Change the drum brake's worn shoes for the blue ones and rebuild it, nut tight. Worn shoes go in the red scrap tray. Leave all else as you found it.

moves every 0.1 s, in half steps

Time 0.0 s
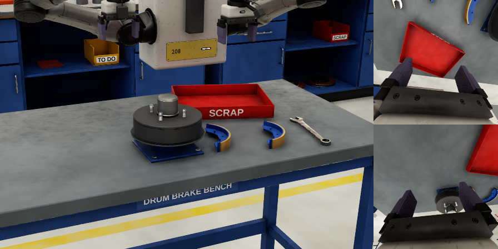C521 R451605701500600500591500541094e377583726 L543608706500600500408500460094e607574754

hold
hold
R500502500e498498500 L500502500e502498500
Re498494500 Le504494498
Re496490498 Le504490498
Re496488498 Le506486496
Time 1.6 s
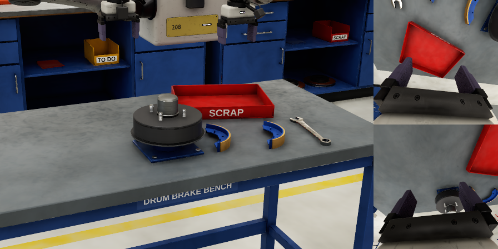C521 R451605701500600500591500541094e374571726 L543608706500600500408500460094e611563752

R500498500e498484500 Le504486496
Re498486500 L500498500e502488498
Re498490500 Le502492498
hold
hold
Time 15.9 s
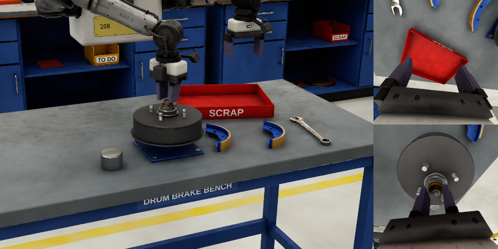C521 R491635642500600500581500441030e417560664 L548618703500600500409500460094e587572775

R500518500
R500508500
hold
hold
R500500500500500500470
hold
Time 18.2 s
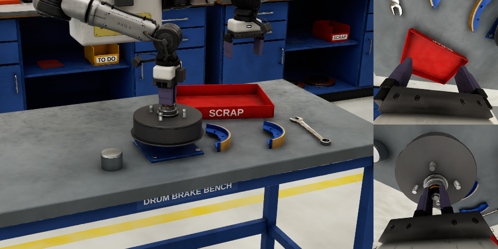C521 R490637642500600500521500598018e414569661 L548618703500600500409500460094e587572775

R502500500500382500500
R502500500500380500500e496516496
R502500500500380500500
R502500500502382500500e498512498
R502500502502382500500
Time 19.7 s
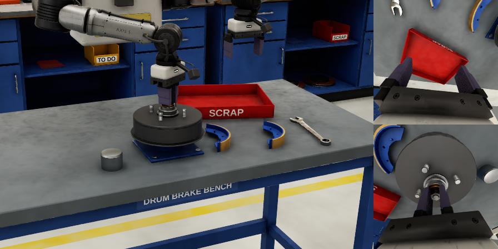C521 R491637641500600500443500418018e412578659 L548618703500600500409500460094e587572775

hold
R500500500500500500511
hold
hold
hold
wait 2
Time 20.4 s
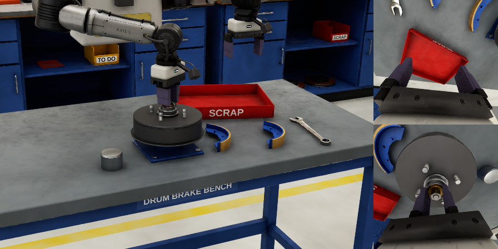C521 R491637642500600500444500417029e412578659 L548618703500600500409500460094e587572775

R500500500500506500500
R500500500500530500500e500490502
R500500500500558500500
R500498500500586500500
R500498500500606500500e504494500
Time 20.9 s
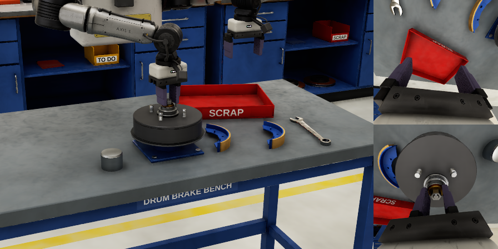C521 R490637642500600500416500445029e412576659 L548618703500600500409500460094e587573775

R500500500500616500500
R500502500500618500500e502490502
R500502500500620500500
R500498502500620500500e504482504
R500500500500622500500
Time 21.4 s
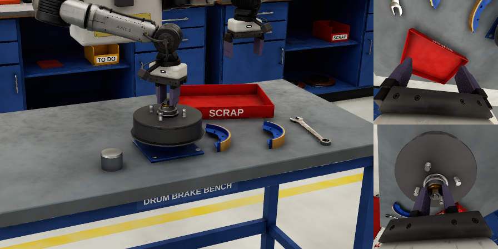C521 R490637642500600500418500557029e413574660 L548618703500600500409500460094e587573775

R500498500500620500500
R500500500500620500500e502490502
R500500500500620500500
R500500500500620500500e506484504
R500500500500620500500
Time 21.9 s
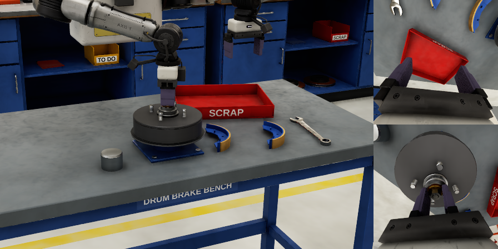C521 R490637642500600500514500599029e414571660 L548618703500600500409500460094e587572775

R500498500500620500500e506480506
R500500500500620500500
R500500500500620500500
R500500500500620500500e506482506
R500500500500620500500
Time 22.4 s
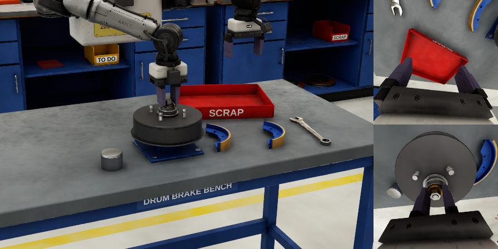C521 R490637642500600500595500533029e415566662 L548618703500600500409500460094e587572775

R500500500500620500500e509478507
R500500500500620500500
R500500500500620500500e509482507
R500500500500616500500
R500498500500608500500e511478509
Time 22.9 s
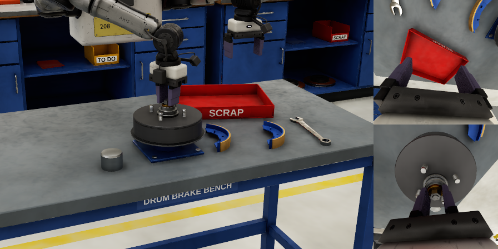C521 R490637642500600500573500432029e417562663 L548618703500600500409500460094e587573775

R500500500500586500500
R500500500500560500471
R500502500500532500500
hold
hold
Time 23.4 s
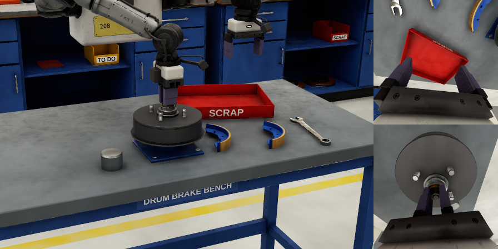C521 R490637642500600500543500410019e419559665 L548618703500600500409500460094e587572775

hold
hold
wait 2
R500498500500472500500
R500498500500440500500e498508496
R500498500500412500500
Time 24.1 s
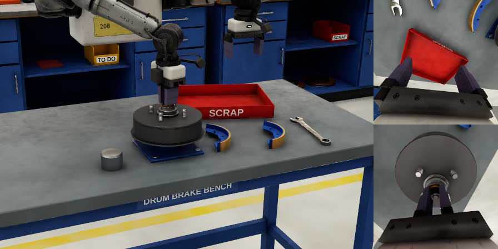C521 R490637642500600500561500421018e418560664 L548618703500600500409500460094e587572775

R500498500500394500500e489516493
R500498500500384500500
R500498498500380500500e489518493
R500498498500380500500
R502498498500380500500e492516495
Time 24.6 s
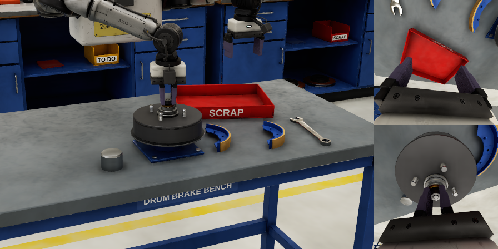C521 R490637642500600500597500523018e416565662 L548618703500600500409500460094e587573775

R502498498500380500500
R502498498502380500500e494514496
R502498498502380500500
R502498500500380500500e496514496
R502498500500380498500
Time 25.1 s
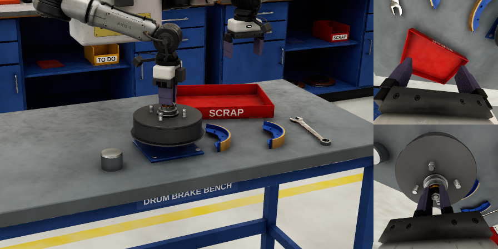C521 R490637642500600500523500597018e414569661 L548618703500600500409500460094e587573775

R502498500500380498500e496510496
R502498500500380500500
R502498500500380500500
R502498500500380500500e498510498
R502498500500380500500
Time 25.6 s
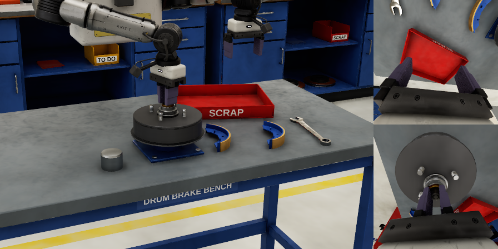C521 R490637641500600500425500566018e413573660 L548618703500600500409500460094e587572775

R502498500500378500500
R502498502500378500500e498510498
R502498502502380500500
R502498502502380500500e498504500
R500498502500384500500
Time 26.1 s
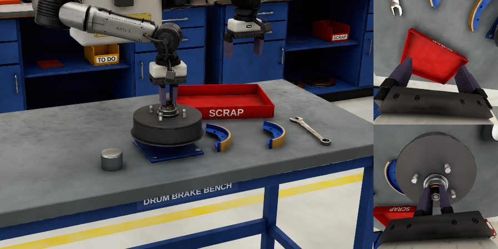C521 R490637641500600500407500462018e412576659 L548618703500600500409500460094e587573775

R500498502500392500500
R500498502500414500500e498508498
R500498502500438500500
R500498500500468500500
hold
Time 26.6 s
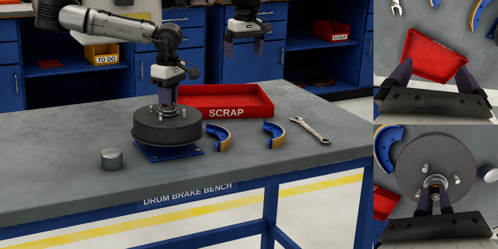C521 R490637641500600500443500418018e412578659 L548618703500600500409500460094e587572775

R500498500500498500500
hold
hold
R500498500500500500511
hold
hold
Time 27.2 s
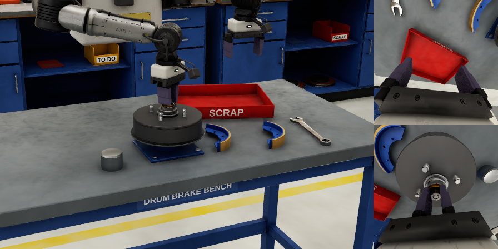C521 R491636642500600500444500417026e412578659 L548618703500600500409500460094e587572775

hold
R500502500500506500500
R500502500500530500500e502492502
R500500500500558500500
R500498500500586500500
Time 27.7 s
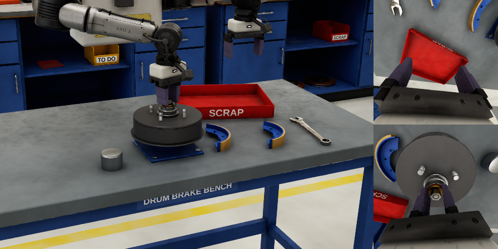C521 R490636641500600500422500437029e412577659 L548618703500600500409500460094e587573775

R500500500500606500500e502490502
R500502500500616500500
R500500500500620500500
R500500502500620500500e502488502
R500500500500620500500
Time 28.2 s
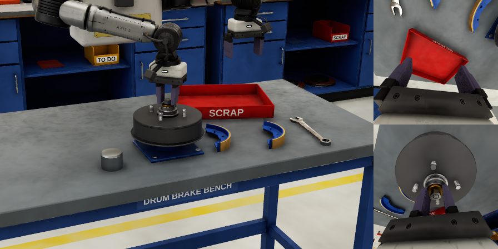C521 R490636642500600500407500538029e412575660 L548618703500600500409500460094e587573775

R500500500500620500500e504488502
R500500500500620500500
R500498500500620500500e504482504
R500500500500622500500
R500500500500620500500
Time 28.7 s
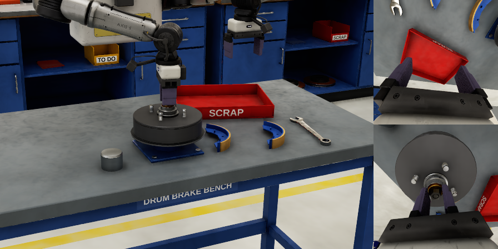C521 R490637642500600500492500600029e413571660 L548618703500600500409500460094e587572775

R500500500500620500500e504486504
R500498500500620500500
R500498500500620500500e506480506
R500500500500620500500
R500500500500620500500
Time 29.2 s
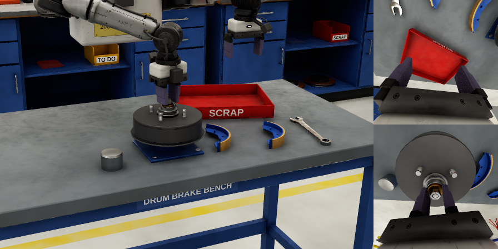C521 R491636642500600500585500552029e415567661 L548618703500600500409500460094e587573775

R500502500500620500500e506484506
R500500500500620500500
R500498500500620500500e509478507
R500500500500620500500
R500500500500616500500e511478509
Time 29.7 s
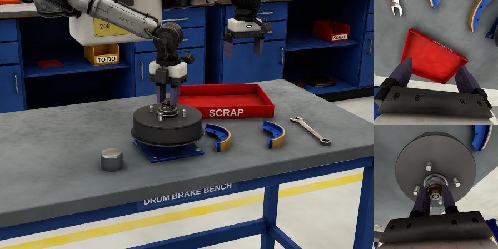C521 R491636642500600500585500448029e417563663 L548618703500600500409500460094e587572775

R500500500500608500500
R500500500500586500500
R500500500500562500471
R500500500500532500500
hold
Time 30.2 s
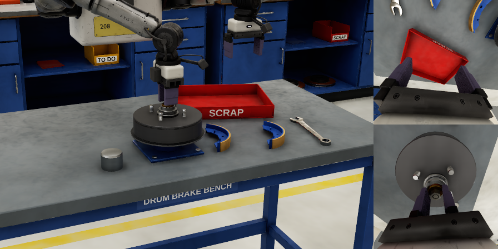C521 R490636642500600500543500410029e418560664 L548618703500600500409500460094e587573775

hold
R500500500500500500500
hold
hold
hold
R500500500500472500500e500498500
